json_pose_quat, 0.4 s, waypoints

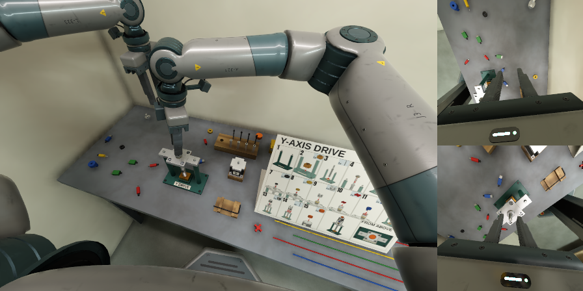R 438 196 997, -7 12 -99, -87 -49 0, 36. L 610 317 1050, 0 -1 -100, 99 -16 0, 40. Base. Head 9 50. Camera 132 15 1397, 63 10 -77, 15 -99 0
{"right": {"position": [0.438, 0.196, 0.997], "rotation": [0.034, -0.862, 0.502, 0.061], "gripper": 0.036}, "left": {"position": [0.610, 0.317, 1.050], "rotation": [0.001, 0.761, 0.649, -0.002], "gripper": 0.040}, "base": [0.000, 0.000, 0.000], "head": [0.151, 0.872]}

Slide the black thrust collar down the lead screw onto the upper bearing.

{"right": {"position": [0.537, 0.108, 1.016], "rotation": [0.017, -0.865, 0.500, 0.030], "gripper": 0.061}, "left": {"position": [0.579, 0.448, 0.936], "rotation": [0.001, 0.761, 0.648, -0.001]}, "head": [0.151, 0.870]}
